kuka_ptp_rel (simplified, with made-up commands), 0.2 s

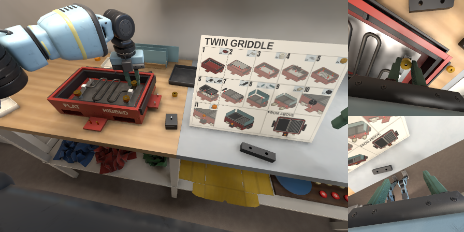R joints 140 68 -91 115 106 -104 -117, 426 -345 195, 0 0 -100, -25 -97 0, 80. L joints 125 32 -98 66 96 -88 -129, 640 260 77, 1 1 -100, 30 -95 -1, 25. Torso joints 385. Base. Head 10 50. Camera 198 14 432, 63 11 -77, 17 -98 0

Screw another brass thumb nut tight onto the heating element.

R: PTP_REL {A1 0.21, A2 -0.04, A3 0.15, A4 -0.07, A5 0.14, A6 -0.20, A7 0.03}
L: PTP_REL {A1 0.55, A2 -0.03, A3 -0.58, A4 -0.04, A5 0.59, A6 0.18, A7 -1.09}
L: GRIP(39.8)
SET_torso({t1 -1.5})
